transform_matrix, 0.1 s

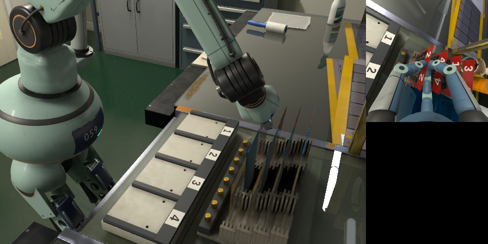R 549 76 951, 19 68 -71, 98 -15 11, 0, tips 0 -9 146, 5 4 146, -6 4 146. Base. Camera 613 -677 1428, -29 77 -57, 93 36 1
matrix: 0.035 0.982 0.186 0.549 0.718 -0.154 0.679 0.076 0.695 0.109 -0.710 0.951; gripper: 0.000; thumb: 0.000 -0.009 0.146; index: 0.005 0.004 0.146; middle: -0.006 0.004 0.146
base: 0.000 0.000 0.000

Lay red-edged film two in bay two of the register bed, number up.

matrix: 0.031 0.991 0.128 0.548 0.717 -0.112 0.688 0.077 0.697 0.070 -0.714 0.981; gripper: 0.011; thumb: 0.000 0.008 0.137; index: -0.014 -0.008 0.131; middle: 0.014 -0.008 0.131
